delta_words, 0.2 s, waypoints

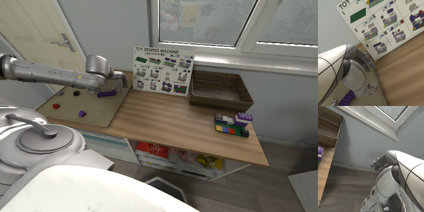R 596 287 106, 0 100 0, 63 0 78, 104, tips 9 -10 133, 25 112 135, 7 113 135, -11 113 131. L -225 423 525, 1 100 1, -16 1 -99, 42, tips 14 -22 134, 26 -80 135, 7 -79 135, -11 -44 71. Base. Head 24 48. Camera 535, 0 74 67, 100 0 0

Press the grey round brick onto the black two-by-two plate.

R right 1 tipaway 0 L left 57 down 2 away 8 cw 1 open 1t500500500i500500500r500500500 B500500500
